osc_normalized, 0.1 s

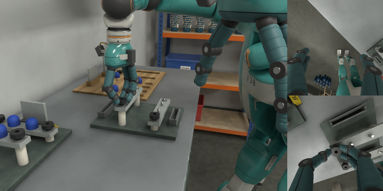R 541 -119 944, -1 -1 -100, -88 -48 1, 18, tips 0 -17 145, 12 18 147, -12 18 146. L 508 232 1076, 0 0 -100, 0 -100 0, 126, tips 0 75 145, 12 -74 147, -12 -74 147. Base. Camera 736 435 1180, -40 -84 -36, -91 42 2

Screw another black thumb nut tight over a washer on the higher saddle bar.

[0.001, -0.002, 0.000, 0.001, 0.001, -0.346, 0.95, 0.000, 0.000, 0.000, 0.000, 0.000, 0.000, 0.000, 0.000, 0.000, 0.000, 0.000, 0.000, 0.000, 0.000, 0.000, -1.00, 0.000, 0.000, 0.000, 0.000, 0.000, 0.000, 0.000, 0.000, 0.000, 0.000, 0.000, 0.000]
